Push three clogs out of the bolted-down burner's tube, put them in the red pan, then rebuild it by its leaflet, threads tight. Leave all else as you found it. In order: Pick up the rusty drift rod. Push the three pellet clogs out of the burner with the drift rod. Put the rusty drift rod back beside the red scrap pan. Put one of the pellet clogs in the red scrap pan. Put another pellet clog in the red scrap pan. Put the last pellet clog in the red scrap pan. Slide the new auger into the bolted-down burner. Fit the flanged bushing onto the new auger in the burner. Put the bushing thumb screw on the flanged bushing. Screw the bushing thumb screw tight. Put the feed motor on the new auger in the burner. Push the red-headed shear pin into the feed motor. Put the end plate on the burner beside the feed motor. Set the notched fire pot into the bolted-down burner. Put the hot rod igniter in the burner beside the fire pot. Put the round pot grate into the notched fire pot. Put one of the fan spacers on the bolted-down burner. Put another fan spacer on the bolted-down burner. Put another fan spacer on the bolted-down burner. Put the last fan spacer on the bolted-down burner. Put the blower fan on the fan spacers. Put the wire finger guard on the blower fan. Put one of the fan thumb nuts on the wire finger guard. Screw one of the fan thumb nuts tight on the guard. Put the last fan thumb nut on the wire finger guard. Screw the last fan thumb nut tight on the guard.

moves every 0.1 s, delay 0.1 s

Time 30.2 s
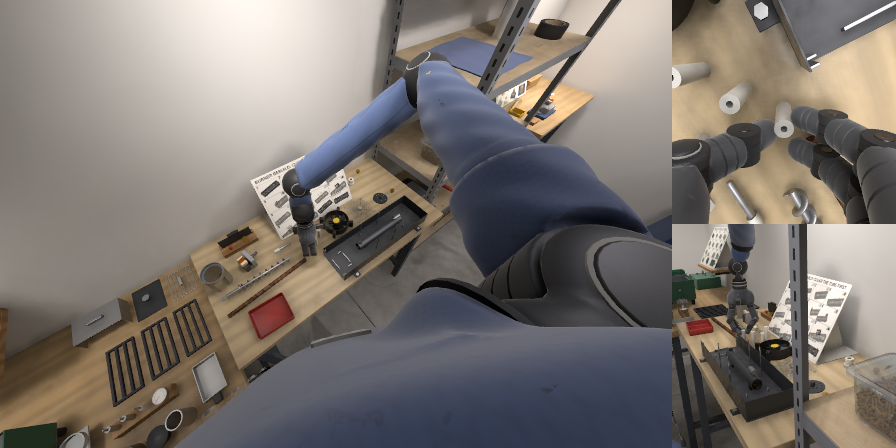C555 R473710366500600500512500401008t500483676i515515678m485513678e556562397 E476555

Rt500506497i500495497m500496498
Rt500509496i500493497m500495497
hold
Rt500507498i500492497m500496499
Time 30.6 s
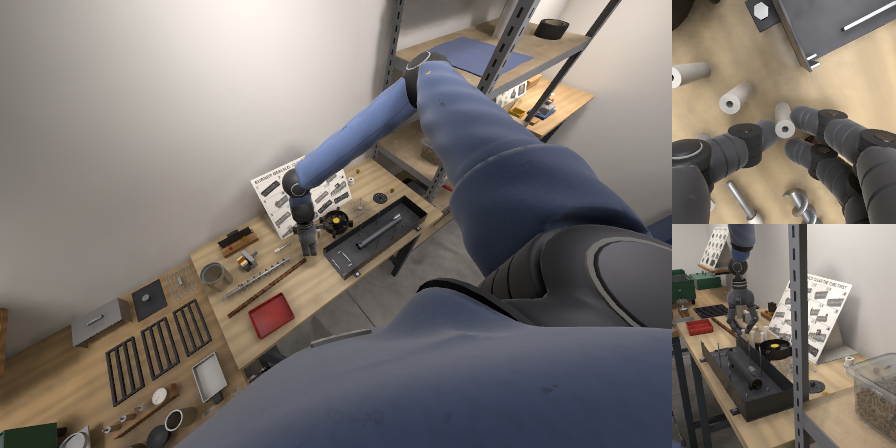C555 R473710366500600500512500401004t500485675i515514678m485510676e556562397 E476555

Rm500498500
Ri500491497
Rm500499500
R499498499500501500500
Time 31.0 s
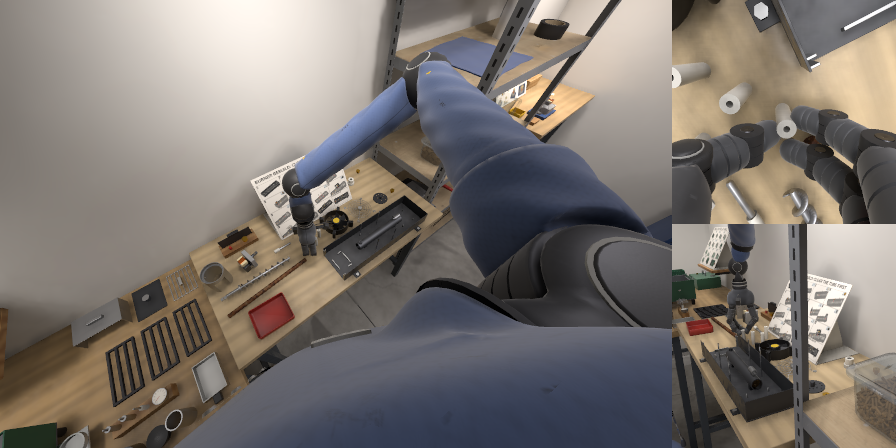C555 R473710366500600500512500401003t500486675i515515678m485507675e556562397 E476555

R497496502500506500500
R494493505500512500500
R490490508500519500500
R487488511501524500500
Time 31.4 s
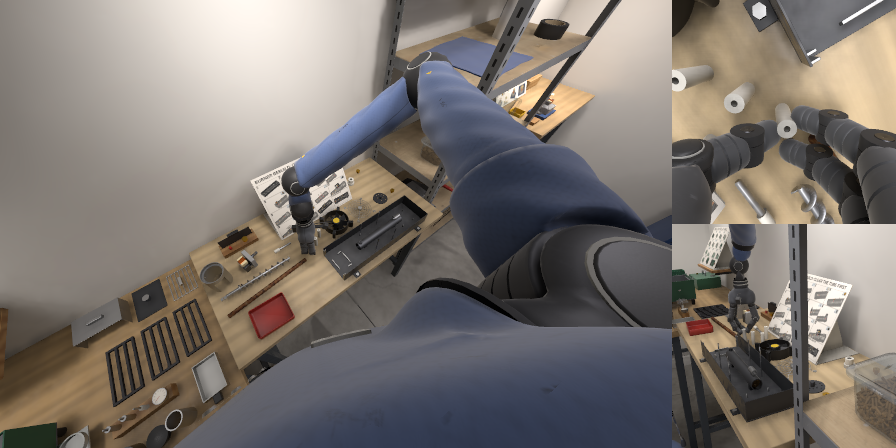C555 R472708368500600500499500400002t500486675i515515678m485507675e557563397 E476555

R486488512501525500500e496499500
R486490512500523500500
R491499508500516500500
R496507503500509500500
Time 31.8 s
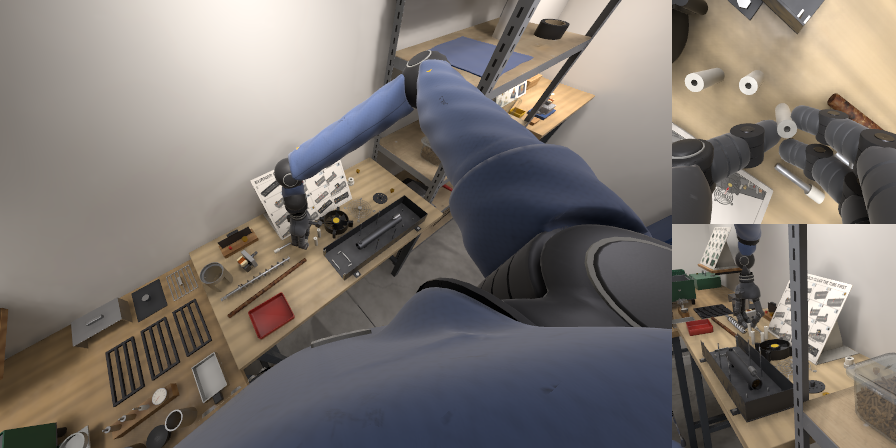C555 R466704373500600500465500406002t500486675i515515678m485507675e556563397 E476555

R499507500
hold
hold
R499498498
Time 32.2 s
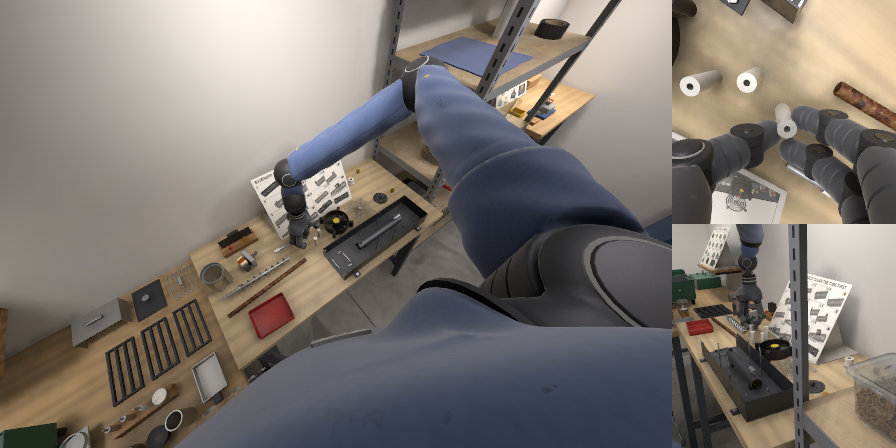C555 R466707374500600500461500408002t500486675i515515678m485507675e555565397 E476555

hold
hold
R500502499
R500505499
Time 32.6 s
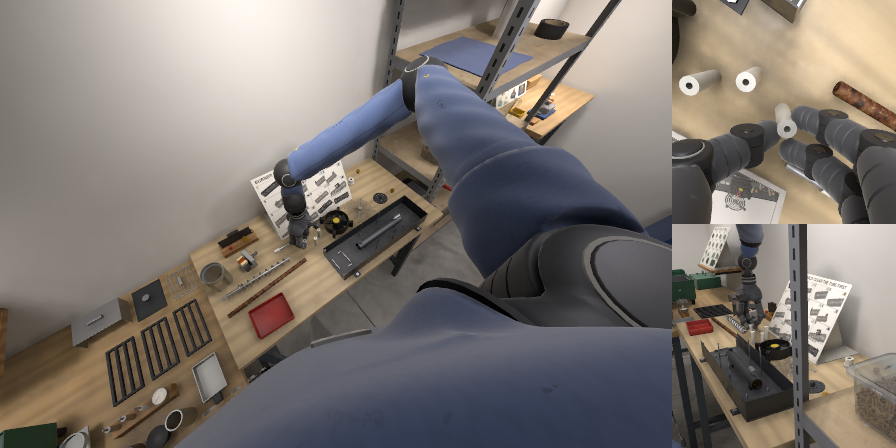C555 R466707374500600500461500408002t500486675i515515678m485507675e555565397 E476555

R499506499
R499504499
R500502499
Rt500503499i500492497
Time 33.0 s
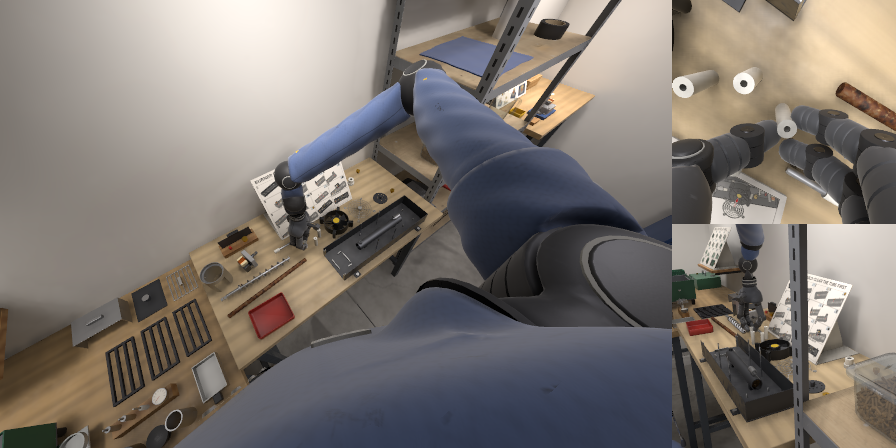C555 R466710374500600500461500408002t500486675i515515678m485507675e555567396 E476555

Rt500501500i500497499
Rt500499500i500501500m500501500
Rt500498500i500502500m500502500
Rt500497499i500504500m500504500
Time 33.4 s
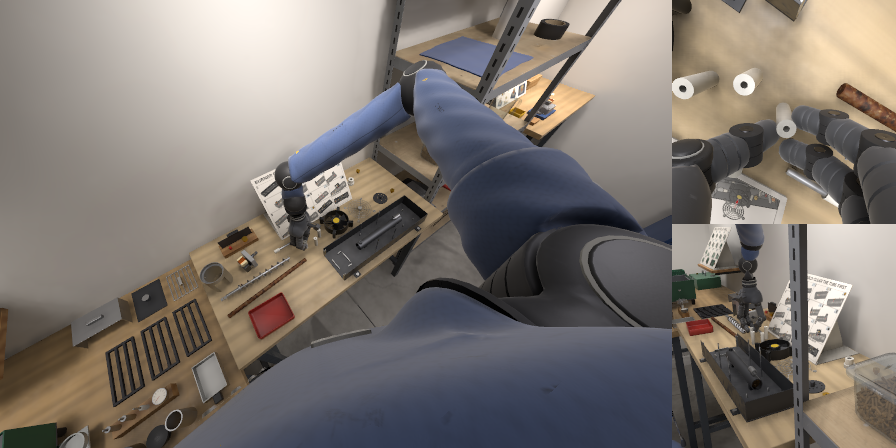C555 R466710374500600500461500408005t500484676i515517678m485507675e555567396 E476555

Rt500496500i500504500m500505501
Rt500493501i500505500m500511502
Rt500495501m500510502
Rt500496501m500509502
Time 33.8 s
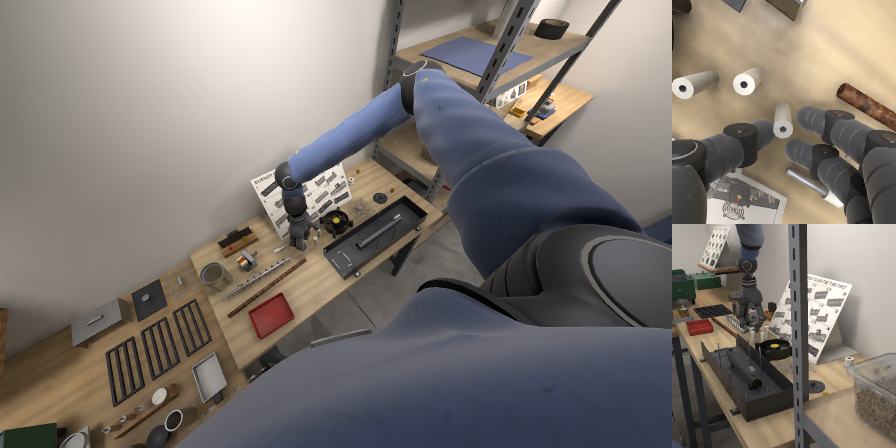C555 R466710374500600500461500408018t500478676i515521678m485516677e555567396 E476555

Rm500505501
Rm500503501
hold
hold
R499489499m500501500
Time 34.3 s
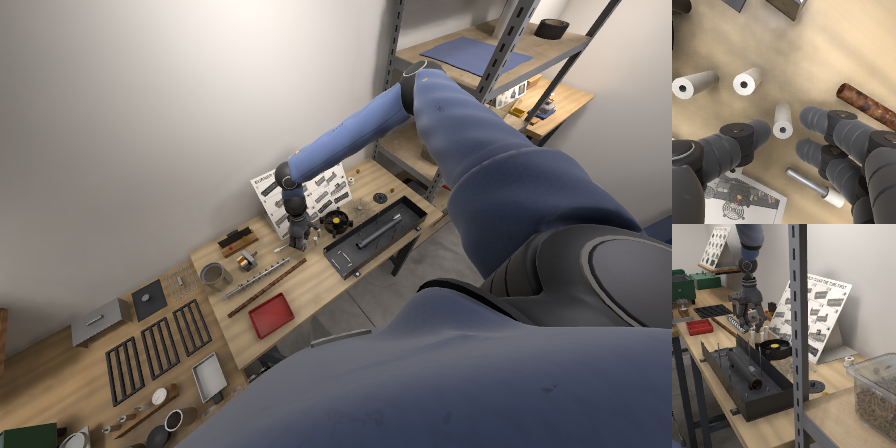C555 R466710374500600500461500408022t500477677i515522678m485521678e555567396 E476555

R499478498
R499474499
R500478498500500499500
R500487498
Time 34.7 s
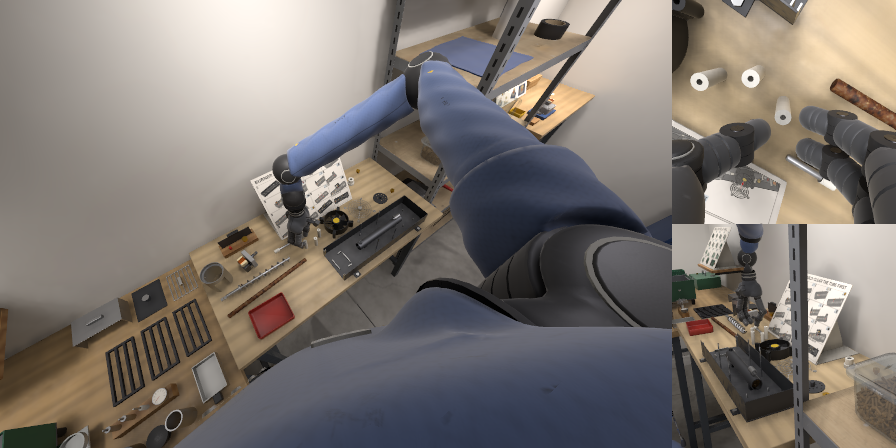C555 R466701374500600500461500408022t500477677i515522678m485522678e556561397 E476555

R499495499
hold
hold
Rt500499500
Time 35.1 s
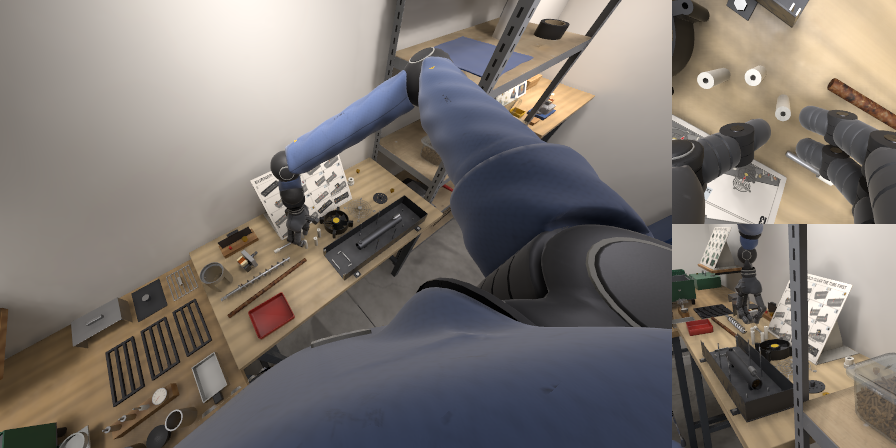C555 R466700374500600500461500408022t500477677i515522678m485522678e556561397 E476555

Rt500490504i500510503m500510503
Rt500472507i500528505m500531506
Rt500445504i500549504m500552504
Rt500445498i500553499m500554499
Rt500458493i500539495m500538495
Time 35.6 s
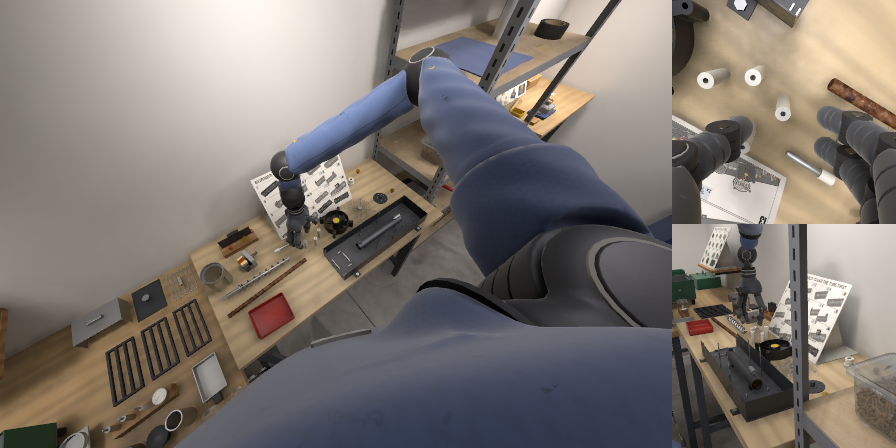C555 R466700374500600500461500408095t500439684i515556684m485558685e556561397 E476555

Rt500479494i500525494m500523494
Rt500490496
Ri500507498
R499499497500501500500t500503499i500497499m500497499
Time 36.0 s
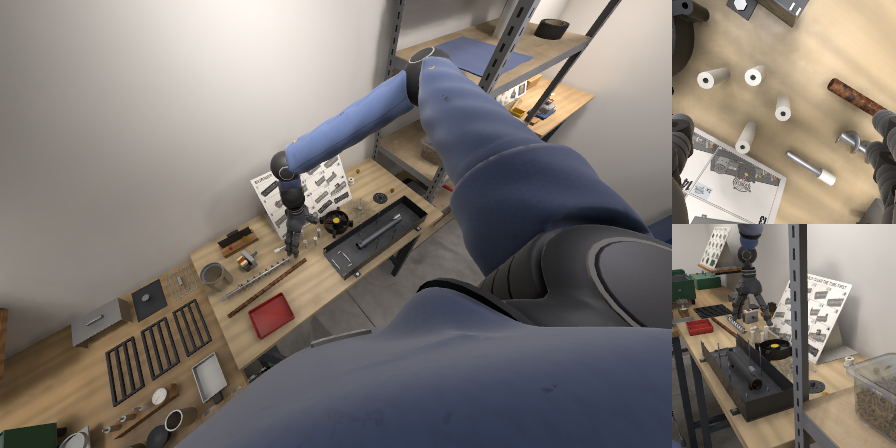C555 R466700374500600500461500408152t500409677i515589679m485589679e556561397 E476555

R496499492501503500500t500512500i500489500m500489500
R492499487502504499500t500513500i500488500m500489500
R490499484502504499500t500511500i500489500m500489500
R490499483502505499500t500508500i500489500m500489500
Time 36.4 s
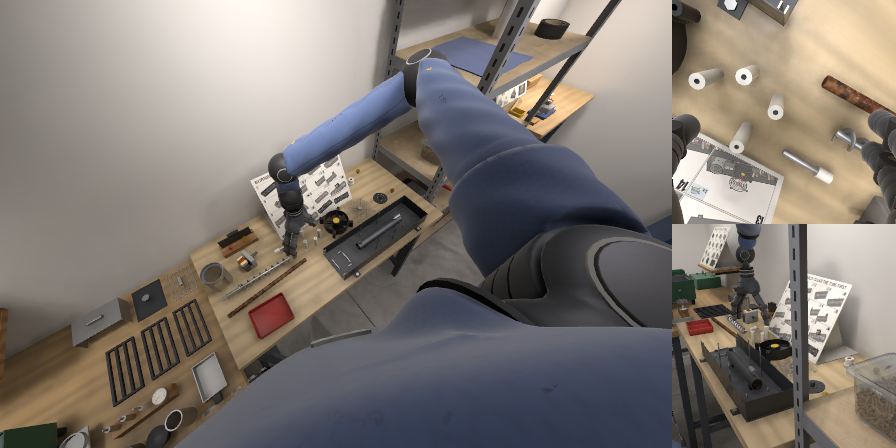C555 R463700371501600502457502410136t500420677i515578679m485579679e552562397 E476555

R490499483502505498500t500506500i500489500m500489500
R490500483502505498500t500505500i500489500m500489500
R491500484502505499500t500506500i500489500m500489500
R491499484502505499500t500507500i500489500m500489500
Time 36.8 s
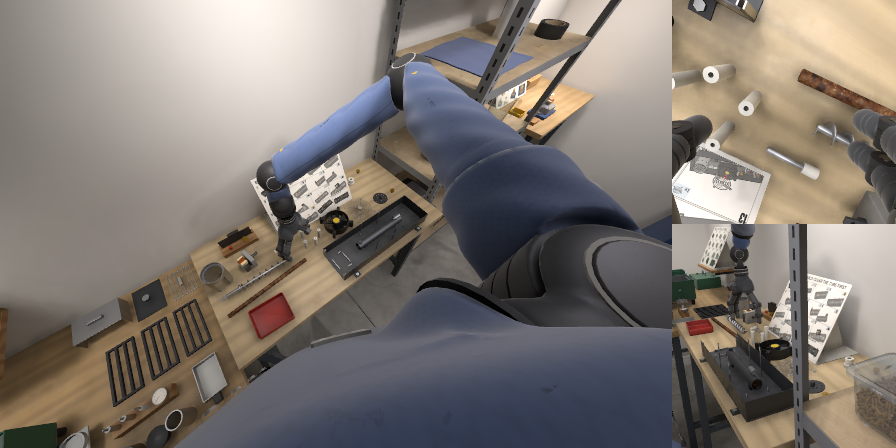C555 R460700364503600504450505413116t500428677i515565678m485566678e544564397 E476555

R490499484502505499500t500508500i500489500m500489500
R490499483502505499500t500509500i500489500m500489500
R490499483502505498500t500509500i500489499m500489500
R490499483502505498500t500509500i500488494m500489495
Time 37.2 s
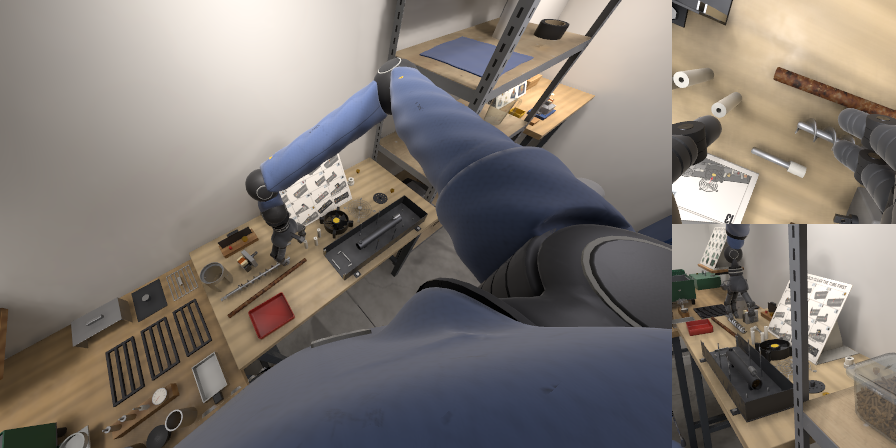C555 R456700358505600507444508418093t500437677i515553678m485553678e535566396 E476555

R490499483502505499500t500509500i500488489m500488490
R490499483502505499500t500509500i500487483m500488484e477500497
R490500484502505498500t500509499i500489487m500489486e470493496
R490499484502505498500t500511492i500497493m500491491e468487495
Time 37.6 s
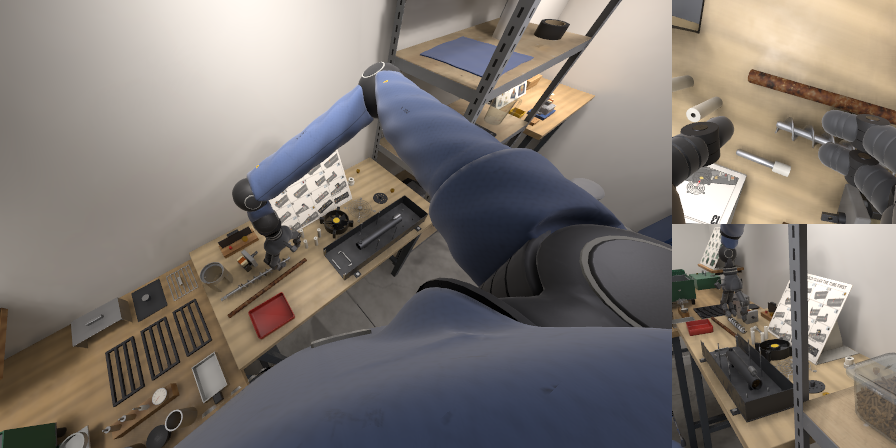C555 R452699351507599509438511423066t500448677i515536665m485537666e524564394 E476555

R490498484502505498500t500512487i500497498m500497497e472488495
R490500483501505498500t500512483i500498499m500498499e476498494
R490500484501505499500t500511489i500499499
R491499484502505499500t500503501i500497499m500497499
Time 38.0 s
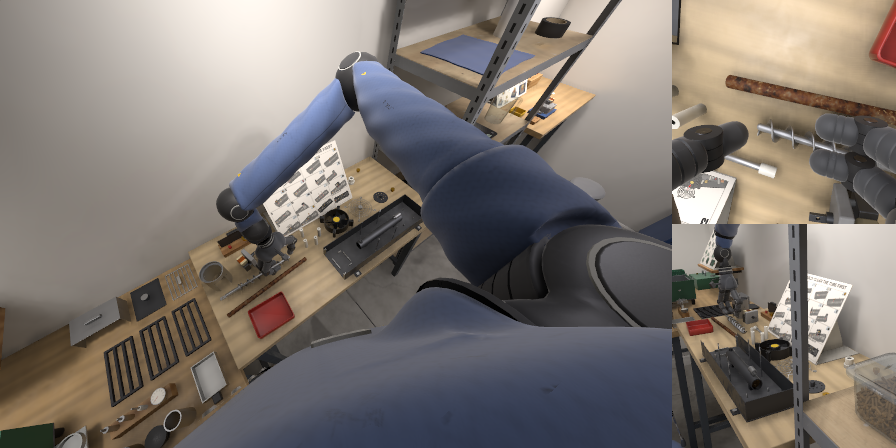C555 R448699345510599510432515428046t500463662i515532660m485532660e513562392 E476555

R491499484502505498500t500495505i500499500m500499500e473494492
R490500484502505498500t500499499e468487490
R489499484502505498500t500503494e471490490
R491499485501504498500t500505494e480499492
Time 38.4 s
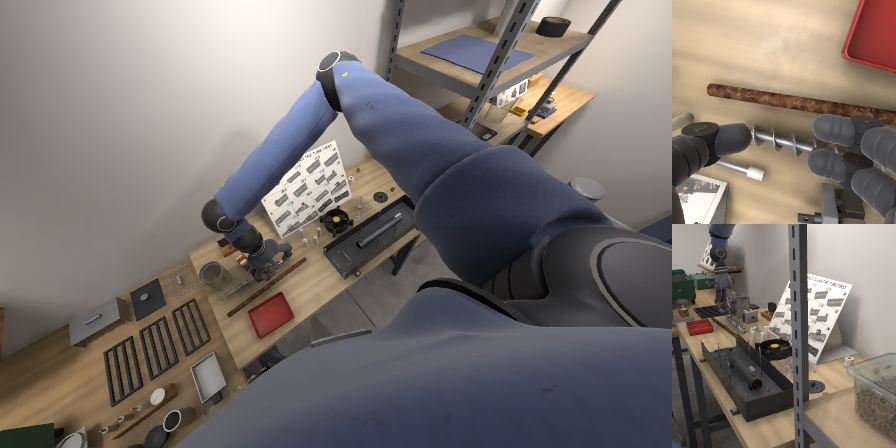C555 R444699338513598512427518434045t500463663i515531660m485530660e500558387 E476555

R494499490500503499500t500501498i500498499m500499499e491503496
R498499496500501500500t500502500i500499500m500501500e498501499
Ri500500501m500501500
Ri500501500m500501500
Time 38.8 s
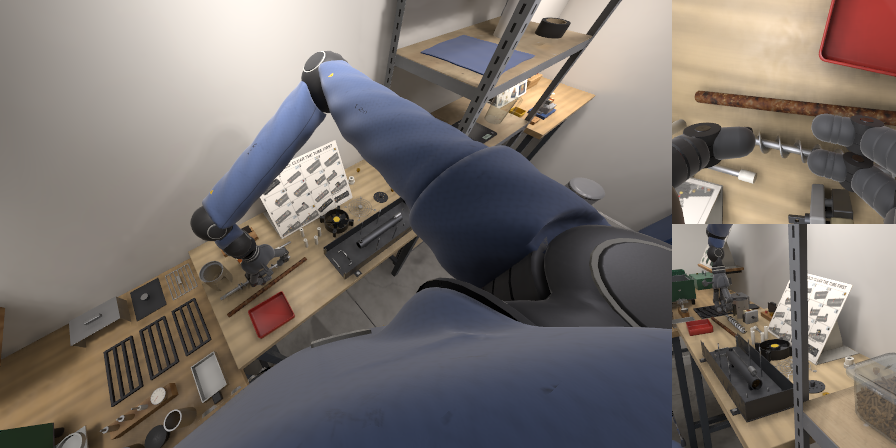C555 R442699336515598513426519436040t500467659i515530660m485530660e497558386 E476555

R500501498i500501500
R500510498
R500521498
R500529497
